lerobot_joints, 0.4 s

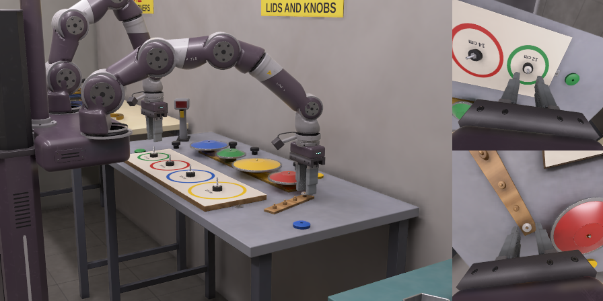R joints 25 58 14 58 0 50 -23, 539 -410 31, 0 0 -100, 3 100 0, 33. L joints -1 14 30 115 -1 20 5, 364 186 84, 0 1 -100, -6 100 1, 33. Torso joints 623. Base. Camera -447 -1621 512, 50 83 -24, 86 -52 -1
{"right_j1.pos": 24.8, "right_j2.pos": 58.2, "right_j3.pos": 14.4, "right_j4.pos": 57.8, "right_j5.pos": 0.0, "right_j6.pos": 49.7, "right_j7.pos": -23.0, "right_grip.pos": 35, "left_j1.pos": -0.6, "left_j2.pos": 13.9, "left_j3.pos": 30.5, "left_j4.pos": 115.1, "left_j5.pos": -0.9, "left_j6.pos": 20.3, "left_j7.pos": 4.6, "left_grip.pos": 35, "t1.pos": 622.8, "forward.pos": 0.0, "left.pos": 0.0, "turn_left.pos": 0.0}

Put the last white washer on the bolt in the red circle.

{"right_j1.pos": 24.8, "right_j2.pos": 58.4, "right_j3.pos": 14.7, "right_j4.pos": 57.8, "right_j5.pos": 0.0, "right_j6.pos": 48.8, "right_j7.pos": -23.0, "right_grip.pos": 35, "left_j1.pos": -0.6, "left_j2.pos": 13.8, "left_j3.pos": 30.5, "left_j4.pos": 115.1, "left_j5.pos": -0.9, "left_j6.pos": 20.3, "left_j7.pos": 4.6, "left_grip.pos": 35, "t1.pos": 622.8, "forward.pos": 0.0, "left.pos": 0.0, "turn_left.pos": 0.0}
